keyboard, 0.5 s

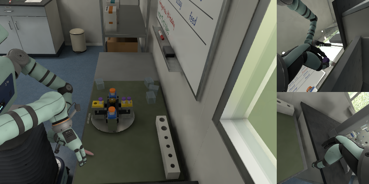R -191 602 402, 0 100 0, 63 0 -77, 60, tips 12 3 105, 17 75 105, 3 75 105. L -285 777 569, 92 1 -39, 19 86 47, 11, tips 12 -27 104, 19 -54 105, 3 -47 104. Base. Camera 801, 2 61 79, 100 -4 0

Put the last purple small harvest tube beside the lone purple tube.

R> x1 L> d18 r24 s5 x10 thumb 1 -2 -1 index -1 1 0
